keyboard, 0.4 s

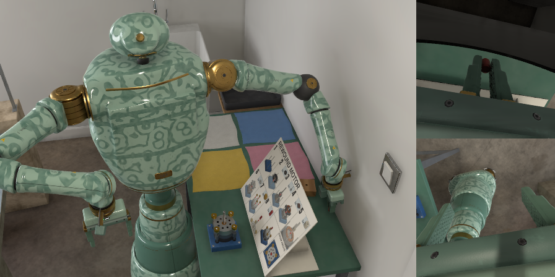R -303 1020 806, 1 100 1, -94 1 -33, 98. L 425 1242 1102, 11 99 1, 12 0 -99, 13. Base. Camera 1335, -2 63 77, 100 2 0

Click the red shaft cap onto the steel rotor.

L> a7 r80 s3 j1 x5
